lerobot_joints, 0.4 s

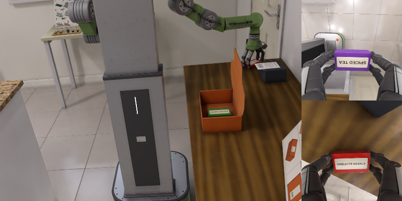R joints 67 18 22 44 149 101 -44, 274 -646 19, 0 0 -100, -59 81 0, 85, tips 19 -52 147, 18 49 147, -18 49 147, -18 -51 147. L joints -6 -44 66 82 131 133 -42, 365 164 135, 0 0 -100, 100 0 0, 80, tips 19 50 147, 18 -46 147, -18 -46 146, -18 49 146. Torso joints 818. Base. Camera -1572 -227 849, 87 10 -49, 5 -99 -11
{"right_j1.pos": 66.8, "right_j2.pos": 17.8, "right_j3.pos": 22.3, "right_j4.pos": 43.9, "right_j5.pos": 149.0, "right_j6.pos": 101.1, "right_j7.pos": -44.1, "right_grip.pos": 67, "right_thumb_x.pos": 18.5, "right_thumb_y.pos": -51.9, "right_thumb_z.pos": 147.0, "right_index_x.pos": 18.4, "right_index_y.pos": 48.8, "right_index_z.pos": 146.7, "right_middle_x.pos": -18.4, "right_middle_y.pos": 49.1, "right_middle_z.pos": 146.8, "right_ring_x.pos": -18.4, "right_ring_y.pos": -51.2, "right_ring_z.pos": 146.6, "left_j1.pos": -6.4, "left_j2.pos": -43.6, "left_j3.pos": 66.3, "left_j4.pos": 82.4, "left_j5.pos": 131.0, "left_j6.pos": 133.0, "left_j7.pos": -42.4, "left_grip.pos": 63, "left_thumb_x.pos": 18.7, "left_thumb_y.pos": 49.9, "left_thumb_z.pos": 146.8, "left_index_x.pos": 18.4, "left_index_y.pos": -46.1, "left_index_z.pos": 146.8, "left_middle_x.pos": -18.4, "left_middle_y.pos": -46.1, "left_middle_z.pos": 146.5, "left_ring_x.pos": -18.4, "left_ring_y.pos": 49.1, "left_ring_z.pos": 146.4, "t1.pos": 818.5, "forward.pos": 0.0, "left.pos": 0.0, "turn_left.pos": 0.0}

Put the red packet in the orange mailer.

{"right_j1.pos": 66.7, "right_j2.pos": 11.2, "right_j3.pos": 34.6, "right_j4.pos": 50.1, "right_j5.pos": 140.7, "right_j6.pos": 117.7, "right_j7.pos": -53.0, "right_grip.pos": 55, "right_thumb_x.pos": 18.5, "right_thumb_y.pos": -45.7, "right_thumb_z.pos": 147.1, "right_index_x.pos": 18.4, "right_index_y.pos": 35.7, "right_index_z.pos": 146.8, "right_middle_x.pos": -18.4, "right_middle_y.pos": 36.5, "right_middle_z.pos": 146.7, "right_ring_x.pos": -18.4, "right_ring_y.pos": -34.5, "right_ring_z.pos": 146.6, "left_j1.pos": -6.4, "left_j2.pos": -43.6, "left_j3.pos": 66.4, "left_j4.pos": 82.4, "left_j5.pos": 131.0, "left_j6.pos": 133.1, "left_j7.pos": -42.5, "left_grip.pos": 52, "left_thumb_x.pos": 18.7, "left_thumb_y.pos": 44.8, "left_thumb_z.pos": 146.8, "left_index_x.pos": 18.4, "left_index_y.pos": -35.0, "left_index_z.pos": 146.6, "left_middle_x.pos": -18.4, "left_middle_y.pos": -32.8, "left_middle_z.pos": 145.5, "left_ring_x.pos": -18.4, "left_ring_y.pos": 33.1, "left_ring_z.pos": 145.5, "t1.pos": 818.4, "forward.pos": 0.0, "left.pos": 0.0, "turn_left.pos": 0.0}
